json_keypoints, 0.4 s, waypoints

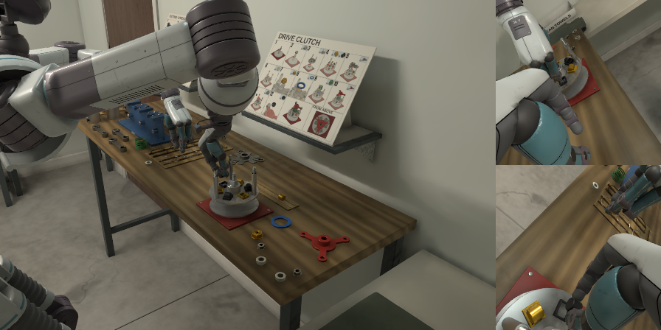R 592 -166 115, 21 -26 -94, 2 97 -26, 5, tips 22 40 153, 25 74 155, 8 56 79. L 562 49 136, 0 1 -100, -6 100 1, 8, tips 21 -38 153, 23 -79 155, 9 -54 93. Base. Camera -63 -1185 702, 54 73 -42, 80 -60 0
{"right": {"points": [566.7, -135.2, 228.5, 591.5, -178.1, 118.5, 591.9, -153.9, 112.0], "thumb": [21.8, 39.5, 153.1], "index": [24.7, 73.7, 154.7], "middle": [8.4, 56.1, 78.6]}, "left": {"points": [561.4, 48.1, 256.3, 560.7, 63.5, 136.5, 562.4, 35.1, 136.2], "thumb": [20.9, -37.5, 152.8], "index": [23.5, -78.7, 154.7], "middle": [8.7, -54.1, 93.0]}, "base": [0.0, 0.0, 0.000]}

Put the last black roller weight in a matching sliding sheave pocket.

{"right": {"points": [566.8, -135.9, 224.6, 592.0, -176.3, 114.0, 592.4, -157.0, 108.9], "thumb": [23.3, 48.5, 151.0], "index": [25.4, 65.2, 152.0], "middle": [8.4, 56.3, 78.7]}, "left": {"points": [560.9, 48.6, 256.5, 560.1, 64.2, 136.7, 561.9, 35.5, 136.4], "thumb": [21.0, -37.4, 152.8], "index": [22.8, -78.2, 154.8], "middle": [8.7, -54.1, 93.4]}}
